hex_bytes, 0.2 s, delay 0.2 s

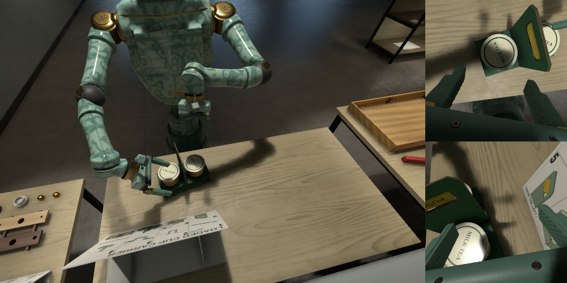R -172 637 358, 73 67 14, 19 0 -98, 110. L -72 567 522, -3 94 -33, -99 1 11, 80. Base. Camera 826, -1 77 64, 100 1 0

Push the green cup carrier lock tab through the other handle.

80080080080080080000F8448517B98A880164845D800800800
